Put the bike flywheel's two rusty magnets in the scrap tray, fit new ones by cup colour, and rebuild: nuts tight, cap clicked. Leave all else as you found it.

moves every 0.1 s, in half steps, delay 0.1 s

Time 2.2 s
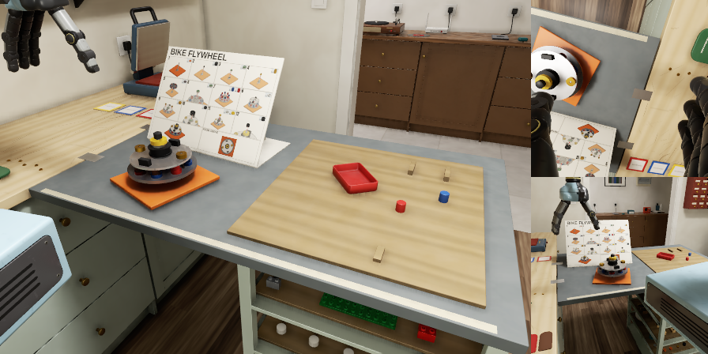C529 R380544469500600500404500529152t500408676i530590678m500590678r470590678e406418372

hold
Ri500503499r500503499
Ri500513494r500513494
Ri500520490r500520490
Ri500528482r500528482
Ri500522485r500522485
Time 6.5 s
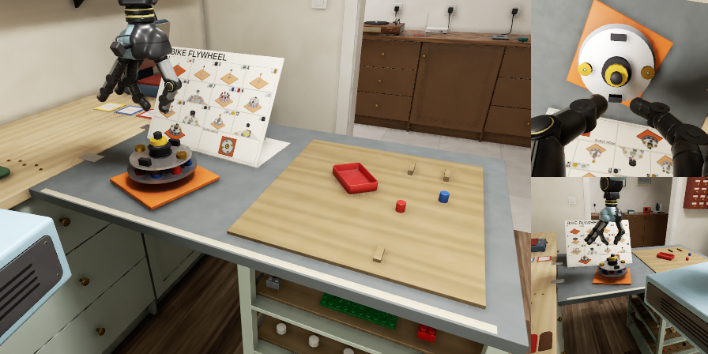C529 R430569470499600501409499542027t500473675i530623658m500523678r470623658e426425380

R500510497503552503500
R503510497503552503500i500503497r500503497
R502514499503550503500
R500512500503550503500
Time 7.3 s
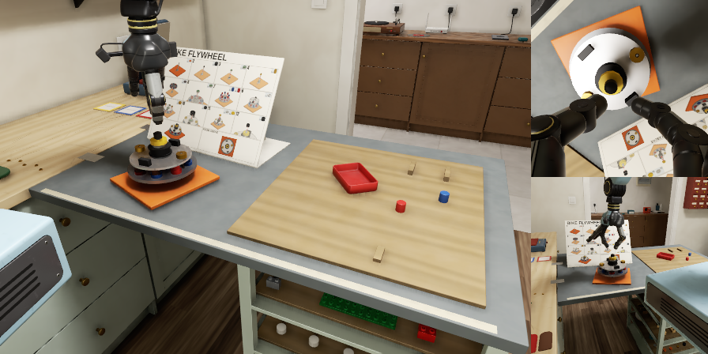C529 R431574469497600506466494594028t500473676i530622659m500524678r470622659e419425382

R500514497504550499500
R502514499504550499500
R499510498503538500500
R500504500503518500500
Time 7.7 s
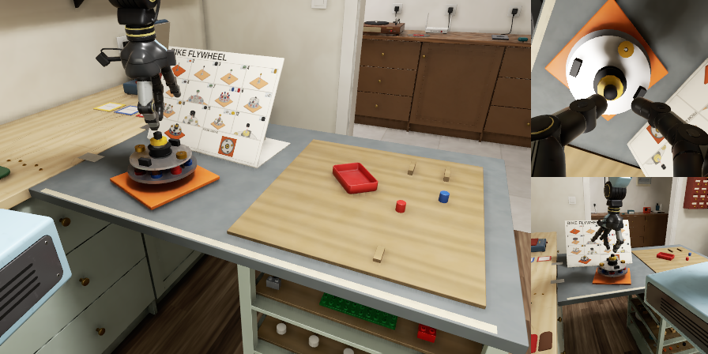C529 R431577469500600509504491600028t500473676i530622659m500524678r470622659e414426383

hold
R500500500500500500500
R500500500
hold
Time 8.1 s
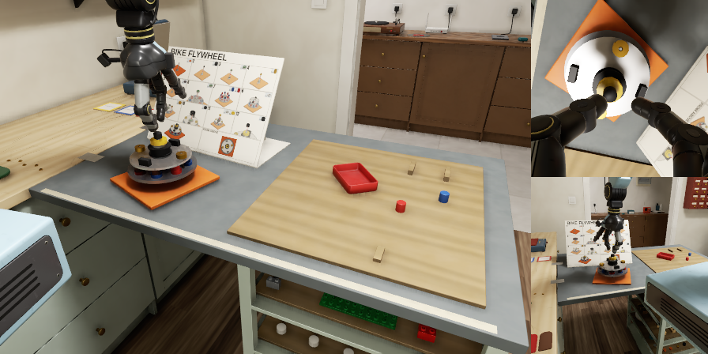C529 R431578469501600510512490599028t500473676i530622659m500524678r470622659e413426383

R501496494
R500494487
R500494484
R499498490
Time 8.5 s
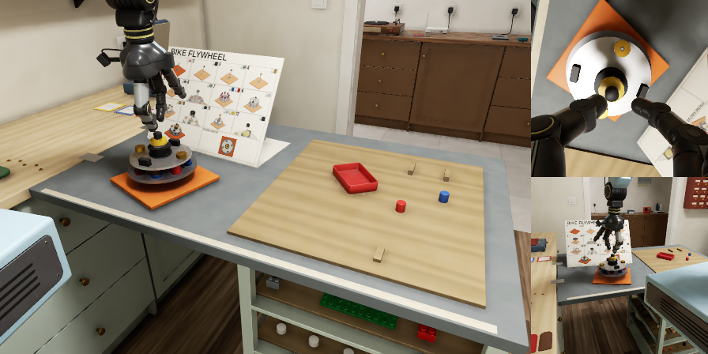C529 R431577468501600510512490599028t500473676i530622659m500524678r470622659e413425382

hold
hold
hold
hold
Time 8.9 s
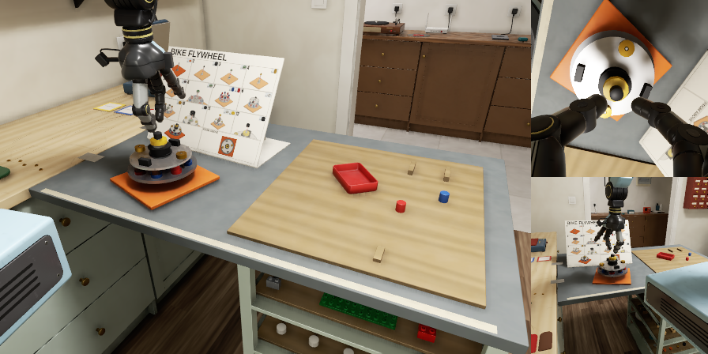C529 R430577467501600510512490599028t500473676i530622659m500524678r470622659e413424382

R500502500
R501506502
R501510502
R501510502
R500510500
